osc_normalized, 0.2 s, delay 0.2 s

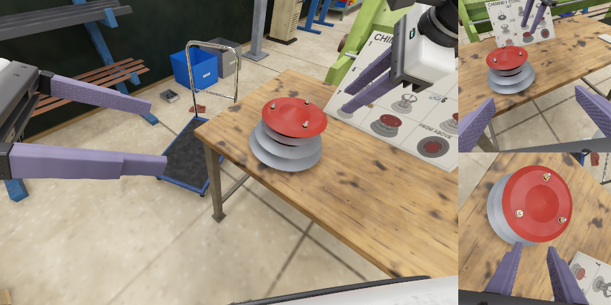R 467 -326 239, 41 5 -91, 83 -44 35, 40. L 349 79 298, 20 -83 -52, -96 -29 8, 128. Base. Camera 146 -10 474, 64 -8 -76, -13 -99 0

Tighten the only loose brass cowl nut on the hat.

[-0.013, -0.002, 0.004, 0.001, -0.005, -0.003, 0.37, 0.000, 0.000, 0.000, 0.000, 0.000, 0.000, -1.00, 0.000, 0.000, 0.000]
